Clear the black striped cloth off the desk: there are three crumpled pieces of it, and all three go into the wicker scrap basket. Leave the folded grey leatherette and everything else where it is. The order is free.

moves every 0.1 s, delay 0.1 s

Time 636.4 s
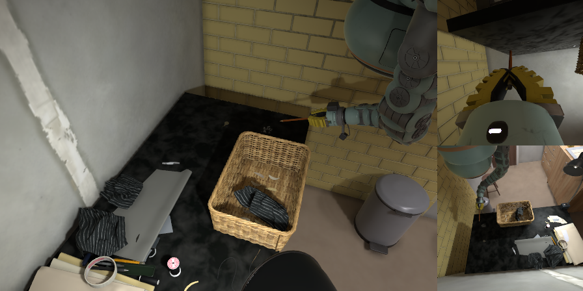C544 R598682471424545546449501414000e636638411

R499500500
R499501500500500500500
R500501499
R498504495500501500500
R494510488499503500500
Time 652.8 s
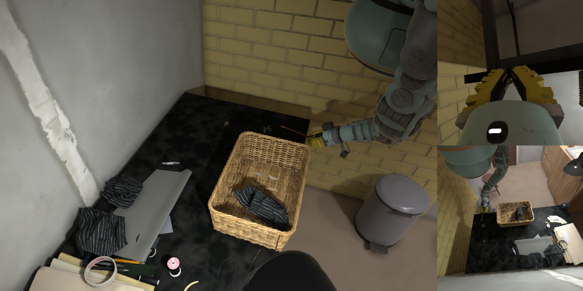C544 R599702465435563542446500416005e630642412

R498486501e512491497
R498487500
R498486501
R498485501
R498486501
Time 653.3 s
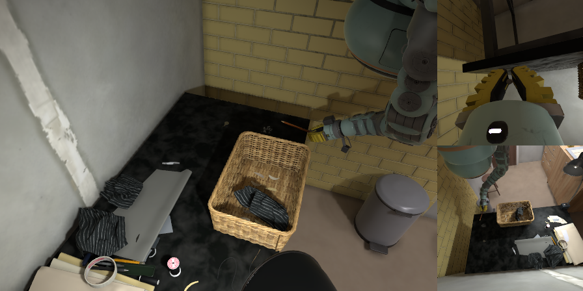C544 R599695466435563543445501416005e636637411

hold
R501497500
hold
hold
hold
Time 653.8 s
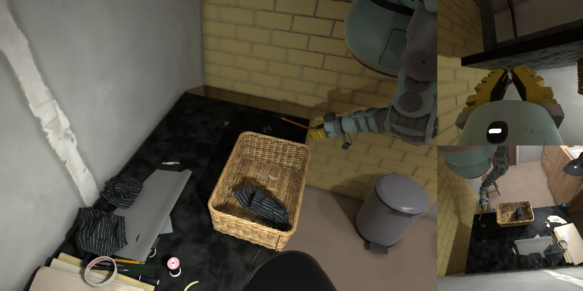C544 R598693465435563543445500416005e637636410

hold
hold
R499501500
hold
R499500500
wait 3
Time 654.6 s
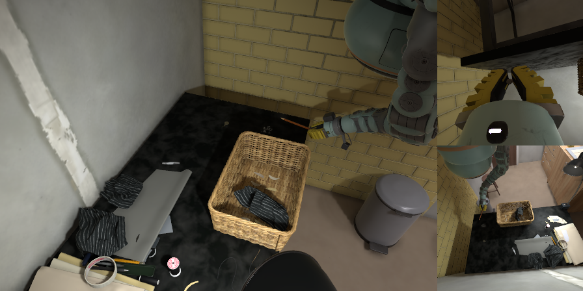C544 R598693465435563543446500416005e637636410

R482491506505495497500
R463482513510490495500
R450476517513487494500
R452477516513487494500
R455477515514487493500
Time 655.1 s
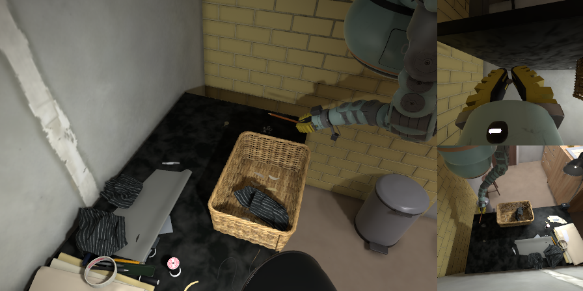C544 R582685472433562542460518410005e631633417

R454477515514487493500
R455478515514487493500e472495516
R458479515513487493500e471498514
R460479514514488494500
R461481511513488494500
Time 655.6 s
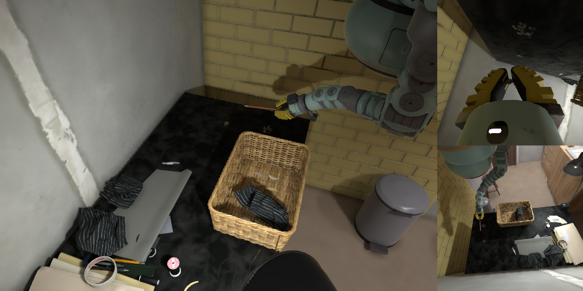C544 R560674480431560541485543411005e617630426

R460483506513487494500
R458482503513487494500
R456483499513487494500
R456484496513487493500e470495506
R456483494514487494500e468494503
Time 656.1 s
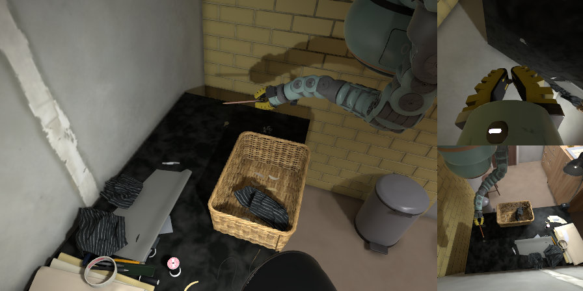C544 R539666481429559537510562422005e602627431

R456482493514488494500
R457483490513488494500
R456483488513487494500
R457483487514487494500
R459484486514487493500
